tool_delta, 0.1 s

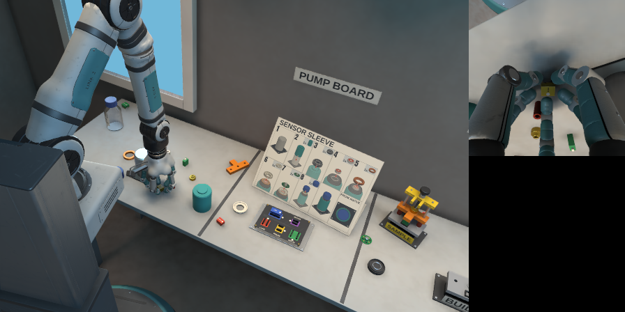R -190 971 913, 0 100 0, 22 0 98, 30, tips 0 -23 147, 22 -7 147, 14 19 146, -14 18 147, -23 -7 147. Base. Camera 1754, 4 67 74, 100 -6 0

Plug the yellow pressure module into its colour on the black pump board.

R500500501500500500491t500505500i495502500m497496500r504495500l506502500 B500500500
